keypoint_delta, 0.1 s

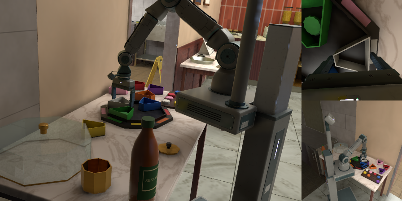R -104 496 1467, 0 100 0, -81 0 58, 107. Base. Camera 541, 3 31 95, 100 -8 0

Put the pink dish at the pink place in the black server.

R500494500 B500500500
